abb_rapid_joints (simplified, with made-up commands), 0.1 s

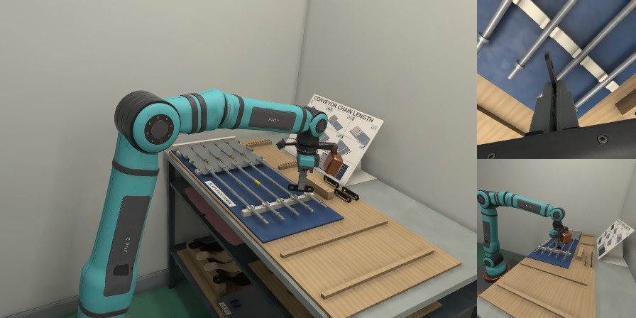R joints -30 9 94 0 77 42, 662 341 113, 0 0 -100, 21 98 0, 3. Camera 266 -774 705, 14 90 -40, 99 -13 7
MoveAbsJ [-29.6,9.4,93.6,0.0,76.6,41.7], v10, fine, tool0;
g_MoveTo 3.4;

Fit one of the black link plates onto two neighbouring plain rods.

MoveAbsJ [-27.0,2.4,101.5,0.1,75.7,21.1], v400, fine, tool0;
g_MoveTo 0.0;
